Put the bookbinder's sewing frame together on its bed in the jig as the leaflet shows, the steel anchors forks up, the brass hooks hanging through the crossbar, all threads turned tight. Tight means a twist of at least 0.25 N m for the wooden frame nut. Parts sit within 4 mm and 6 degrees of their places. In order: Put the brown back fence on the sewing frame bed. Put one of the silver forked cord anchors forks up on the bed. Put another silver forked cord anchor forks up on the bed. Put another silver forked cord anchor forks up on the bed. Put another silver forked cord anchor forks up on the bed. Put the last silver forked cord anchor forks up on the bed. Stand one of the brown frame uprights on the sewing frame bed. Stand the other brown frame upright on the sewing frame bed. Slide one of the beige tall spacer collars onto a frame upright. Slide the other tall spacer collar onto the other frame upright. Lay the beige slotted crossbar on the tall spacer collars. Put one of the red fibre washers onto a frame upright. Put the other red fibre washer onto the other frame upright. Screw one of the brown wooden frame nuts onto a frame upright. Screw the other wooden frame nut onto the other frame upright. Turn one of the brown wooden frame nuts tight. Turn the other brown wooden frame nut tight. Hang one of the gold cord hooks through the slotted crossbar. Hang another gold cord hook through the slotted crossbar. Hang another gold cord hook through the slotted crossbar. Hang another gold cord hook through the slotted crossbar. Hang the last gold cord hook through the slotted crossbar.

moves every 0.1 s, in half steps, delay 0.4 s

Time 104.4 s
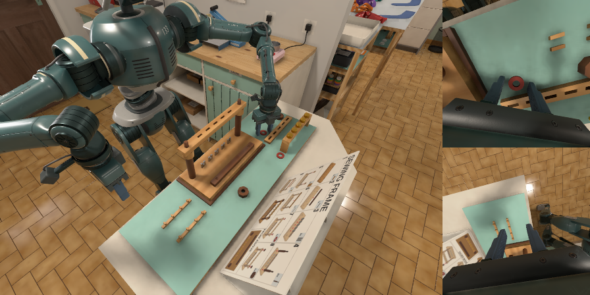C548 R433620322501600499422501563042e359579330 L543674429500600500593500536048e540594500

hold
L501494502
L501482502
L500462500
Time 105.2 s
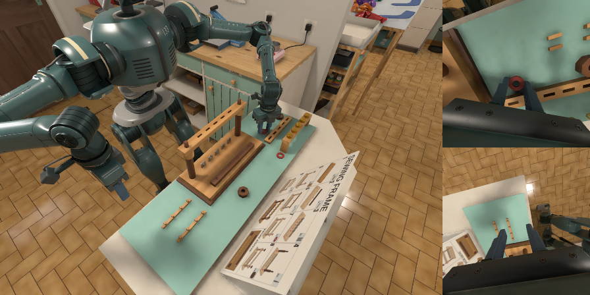C548 R433620322501600500422501563042e359579330 L543672429499600500593501536031e540593501

L470396491501520502500e503454497
L462400487501526502500e504460492
L459404487500528500500e502464486
L456404487500528500500e502460486
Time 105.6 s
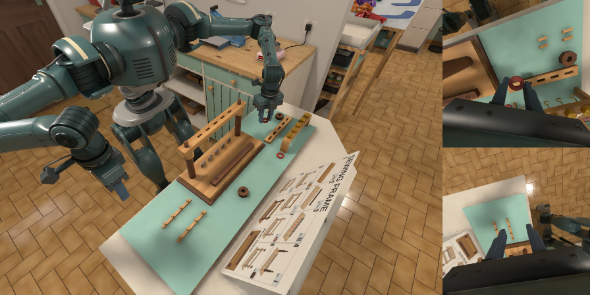C548 R433620322501600499422501563042e359579330 L542653429500600499594500533031e540587503

L456404487501528502500
L453414486501528502500
L446438484501526502500
L442470482500522500500
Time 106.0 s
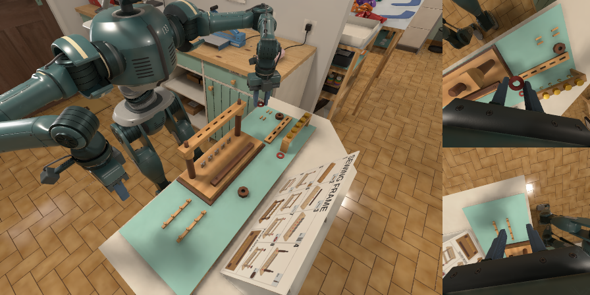C548 R433620322501600500422501563042e359579330 L534631426500600499599500514031e540578502

L437502479500520500500
L448524483500516500500
L471534490
L492526496498502501500
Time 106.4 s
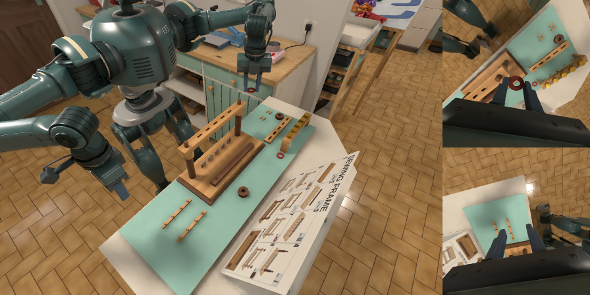C548 R433620322501600499422501563042e359579330 L522614423500600500600500493031e541570496

hold
L500502500500500500500
hold
hold
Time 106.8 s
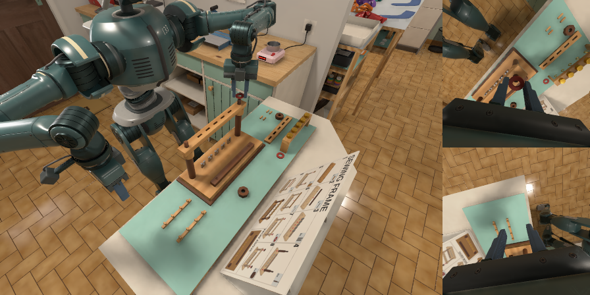C548 R433620322501600499422501563042e359579330 L513619420500600500599500484031e541571490

L500506500501500502500
L500512500
L500516500501500502500
L500516500
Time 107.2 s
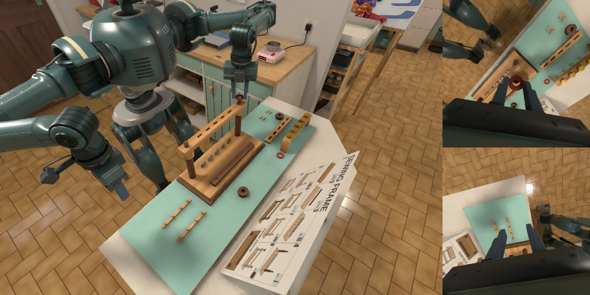C548 R433620322501600499422501563042e359579330 L513620420500600500599500484031e541572490

L500518500e501502504
L500518500
L500516500
L500514500
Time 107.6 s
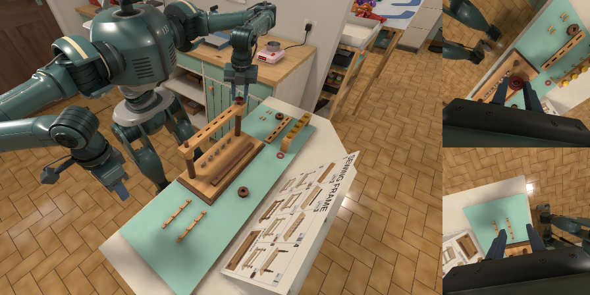C548 R433620322501600499422501563042e359579330 L513623420499600501599501484031e541573490

hold
hold
L500504500500500500513
hold
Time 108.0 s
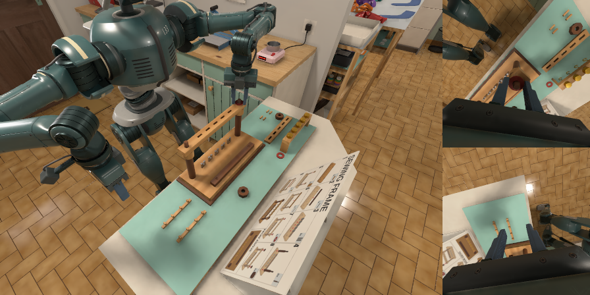C548 R433620322501600499422501563042e359579330 L513626420499600501599501484031e541574490

hold
hold
L501502502
L501492502
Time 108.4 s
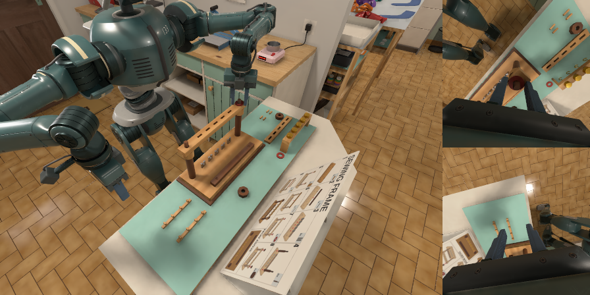C548 R433620322501600499422501563042e359579330 L513626420499600500599501484041e541574490

L500476500500500500504
L501456494
L503448485500502500500
L511462463500504500500
L521482440500506500500
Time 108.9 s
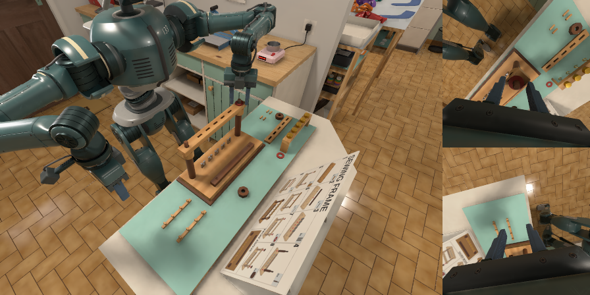C548 R433620322501600500422501563042e359579330 L513625420499600500599501484044e541574490

L528496421500508500500
L534506411500508500500e488498425
L543526419500510500500e488506438
L553546435499510498500e491520453
